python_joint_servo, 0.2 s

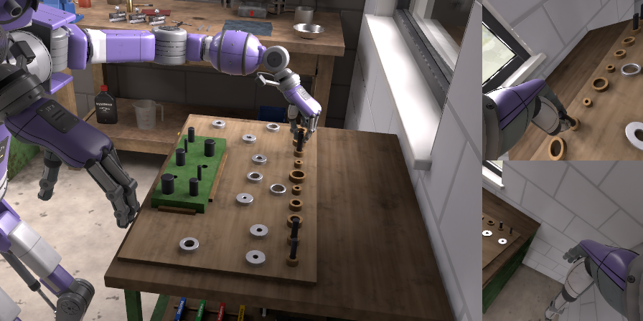R joints 29 116 21 112 104 -66 32, 457 -337 326, 0 0 -100, 100 0 0, 96, tips 15 -12 123, 21 106 124, 4 106 125, -13 107 122. L joints 107 51 -78 50 98 -54 -27, 667 402 70, 0 0 -100, -94 34 0, 3, tips 15 -33 124, 17 -58 126, 6 -44 67, -10 -41 58. Torso joints 413. Base. Camera 742 -783 690, -17 84 -51, 97 22 4
right.servo_j([0.500, 2.027, 0.366, 1.952, 1.816, -1.157, 0.553])
right.gripper.move(0.096)
right.move_thumb(0.015, -0.012, 0.123)
right.move_index(0.021, 0.106, 0.124)
right.move_middle(0.004, 0.106, 0.125)
right.move_ring(-0.013, 0.107, 0.122)
left.servo_j([1.861, 0.886, -1.367, 0.872, 1.719, -0.937, -0.467])
left.gripper.move(0.003)
left.move_thumb(0.015, -0.033, 0.124)
left.move_index(0.017, -0.058, 0.126)
left.move_middle(0.006, -0.044, 0.067)
left.move_ring(-0.010, -0.041, 0.058)
torso.move(0.413)
base.move(0.000, 0.000, 0.000)

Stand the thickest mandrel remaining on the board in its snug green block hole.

right.servo_j([0.502, 2.025, 0.365, 1.954, 1.815, -1.158, 0.554])
left.servo_j([1.896, 0.944, -1.371, 0.993, 1.688, -0.969, -0.393])
left.gripper.move(0.000)
left.move_thumb(0.017, -0.047, 0.119)
left.move_index(0.019, -0.042, 0.120)
left.move_middle(0.006, -0.044, 0.064)
left.move_ring(-0.010, -0.042, 0.057)
